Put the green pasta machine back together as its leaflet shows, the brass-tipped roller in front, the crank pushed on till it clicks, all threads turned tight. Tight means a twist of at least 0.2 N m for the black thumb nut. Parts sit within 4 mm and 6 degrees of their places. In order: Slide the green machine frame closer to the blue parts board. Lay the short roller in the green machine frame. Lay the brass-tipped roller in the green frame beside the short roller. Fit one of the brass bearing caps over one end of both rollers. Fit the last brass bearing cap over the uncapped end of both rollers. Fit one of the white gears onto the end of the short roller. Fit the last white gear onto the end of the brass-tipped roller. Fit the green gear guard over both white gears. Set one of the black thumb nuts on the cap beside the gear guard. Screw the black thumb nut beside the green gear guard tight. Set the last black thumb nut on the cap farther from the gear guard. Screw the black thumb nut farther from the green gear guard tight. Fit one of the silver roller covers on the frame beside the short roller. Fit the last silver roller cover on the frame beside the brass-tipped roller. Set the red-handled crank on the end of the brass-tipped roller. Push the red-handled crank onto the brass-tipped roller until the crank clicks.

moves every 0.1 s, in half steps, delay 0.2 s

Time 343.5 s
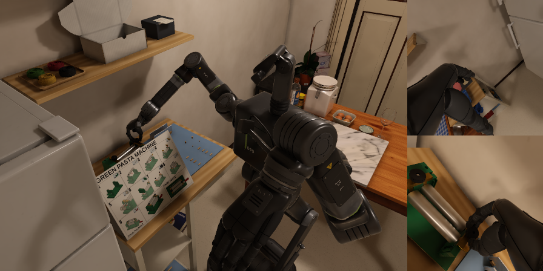C537 R407735553501600501404500530017t510530624i528558626m512565626r490541562l478541556e487646582 L513616325500600500577500564096t515512623i521394624m504394625r487393622l472396602e575631350

Rt508512497i494497498m495491498
Rt508512497i494497498m496490498
Rt507513496i495496498m497490497
Ri496495498m498491497
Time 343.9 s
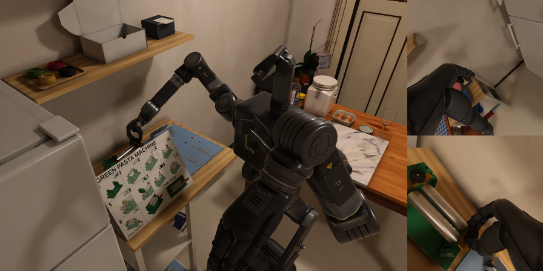C537 R407735553501600501404500530019t515529625i523563626m506563626r490541562l478541556e487646582 L513616325500600500577500564096t515512623i521394624m504394625r487393622l472396602e575631350

Rt503500500i498501500m497499500
Rt502497500i500503500m496502500
Rt502495500i501504500m496503500
Rt499496500i504502500m499504500
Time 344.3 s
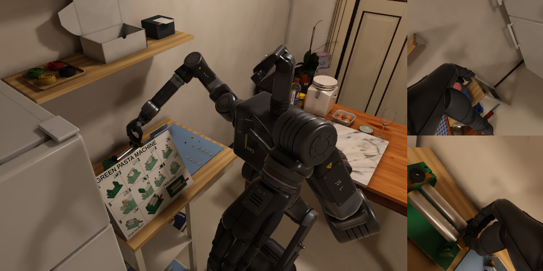C537 R407735554501600501404500530019t520529625i519566626m502560626r490541562l478541556e487646582 L513616325500600500577500564096t515512623i521394624m504394625r487393622l472396602e575631350

Rt493497500i508498500m505506500
Rt488499500i510494500m510506500
Rt487501500i509492500m512505500
Rt492503499i505493499m508501499
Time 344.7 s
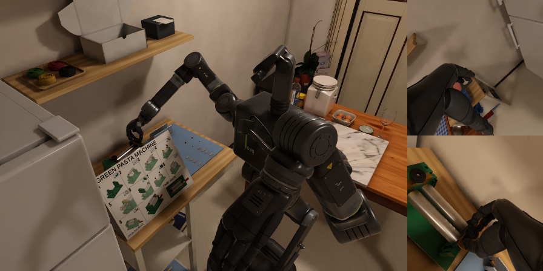C537 R407735553501600501405500530027t517524625i526567626m503566626r490541562l478541556e487646582 L513616325500600500577500564096t515512623i521394624m504394625r487393622l472396602e575631350

Rt499509499i499493499m503496499
Rt503513498i495493498m499491498
Rt504513498i494493499m498491499
Rt507510498i496496499m498492498
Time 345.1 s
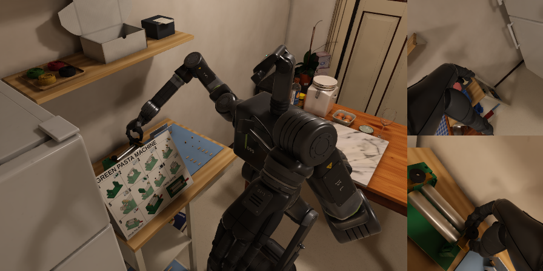C537 R407735553501600501405501530018t508529624i531558625m512567625r490541562l478541556e487646582 L513616325500600500577500564096t515512623i521394624m504394625r487393622l472396602e575631350

Rt507510498
Rt508511498i496497499m497492498
Rt508511497i495498498m495492498
Rt508511497i494498498m495491498
